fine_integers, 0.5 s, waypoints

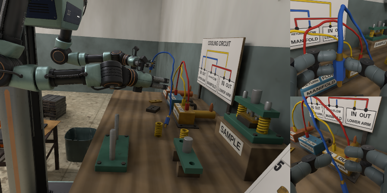R 493 -140 185, 79 58 -20, 60 -80 5, 17, tips 0 -19 131, 12 16 131, -12 15 130. L 486 143 220, 84 -54 -7, -55 -84 0, 11, tips 0 16 129, 12 -11 130, -12 -13 130. Base. Camera 367 -910 339, 8 96 -26, 100 -6 7
49320,-14018,18495,-20575,-7337,-17172,1714,0,-1857,13077,1152,1598,13079,-1151,1536,13043,48568,14281,21969,19663,-5858,18340,1061,0,1583,12896,1152,-1086,13047,-1151,-1290,12996,0,0,0

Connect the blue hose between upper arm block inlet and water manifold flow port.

52362,-13761,4798,-23156,-12702,-11376,3048,0,-2391,12985,1152,2325,13073,-1152,2354,13038,48563,14285,21988,19653,-5845,18345,0,0,707,12403,1152,-432,12710,-1151,-601,12671,0,-3,-1
